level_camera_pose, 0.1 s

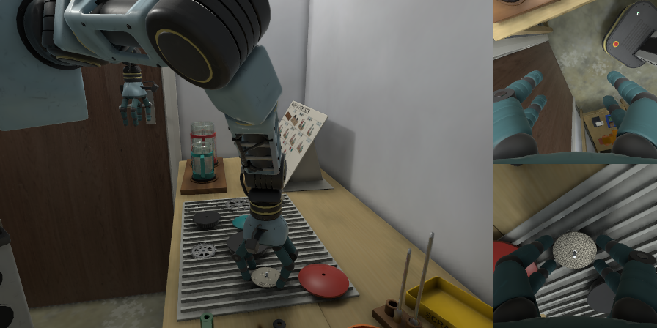R 36 408 530, 1 100 2, -94 1 34, 53, tips 19 -35 131, 19 34 131, -19 34 131, -19 -35 131. L -396 201 1124, 0 100 0, -17 0 -99, 80, tips 19 48 131, 19 -48 131, -19 -48 131, -19 48 131. Base. Camera 1201, 0 32 95, 100 1 0
R509602383501600502406501534053t500500500i500500500m500500500r500500500 L401550531500600500483500401080t500500500i500500500m500500500r500500500 B500500500

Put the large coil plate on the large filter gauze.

R508594386503600499404503529029t500513500i500487500m500487500r500513500
